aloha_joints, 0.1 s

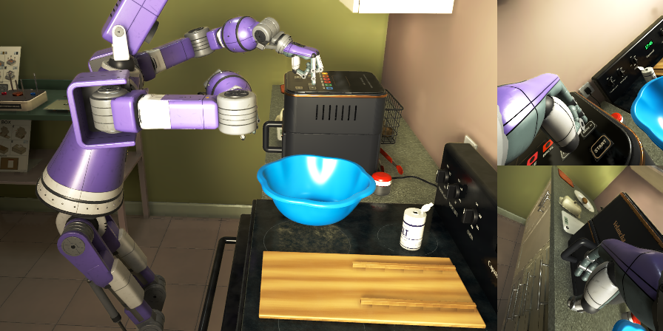R joints 110 23 -91 122 51 -71 56, 422 79 158, 19 -5 -98, 66 74 9, 37, tips 15 21 124, 24 72 125, 7 73 125, -10 40 66. L joints 122 39 -87 88 80 -46 24, 631 65 324, 31 -20 -93, -78 51 -37, 0, tips 21 -44 80, 17 -48 125, 6 -44 74, -10 -40 66. Torso joints 486. Base. Camera 208 -1348 693, 14 90 -41, 99 -15 0
[2.134, 0.689, -1.521, 1.544, 1.393, -0.800, 0.415, 0.00, 0.021, -0.044, 0.080, 0.017, -0.048, 0.125, 0.006, -0.044, 0.074, -0.010, -0.040, 0.066, 1.928, 0.401, -1.596, 2.131, 0.884, -1.232, 0.971, 0.38, 0.015, 0.021, 0.124, 0.024, 0.072, 0.125, 0.007, 0.073, 0.125, -0.010, 0.040, 0.066, 0.486, 0.000, 0.000, 0.000]

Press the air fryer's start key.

[2.143, 0.690, -1.534, 1.544, 1.399, -0.793, 0.416, 0.00, 0.021, -0.044, 0.080, 0.017, -0.048, 0.124, 0.006, -0.044, 0.074, -0.010, -0.040, 0.066, 1.928, 0.401, -1.596, 2.131, 0.884, -1.232, 0.970, 0.38, 0.015, 0.021, 0.124, 0.024, 0.072, 0.125, 0.007, 0.073, 0.125, -0.010, 0.040, 0.066, 0.486, 0.000, 0.000, 0.000]
